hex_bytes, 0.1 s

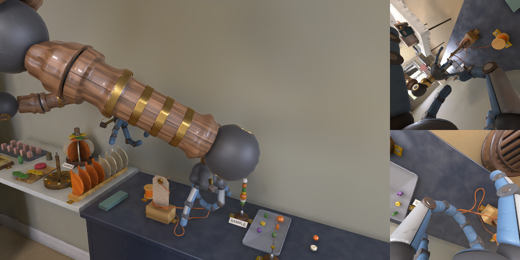R 62 646 957, -1 100 0, -74 0 67, 0, tips 0 -8 163, 115 0 177, 0 8 163, -129 0 171. L -185 476 1153, 55 62 -56, -57 76 29, 30, tips 0 25 163, 146 0 157, 0 -25 162, -146 0 157. Base. Camera 746, 1 35 94, 100 -3 0

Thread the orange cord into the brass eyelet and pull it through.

7A88218B5800800800FFF800800800800800800800800800800800800800800800800800800D81800800800800800800800800800800800800800800800
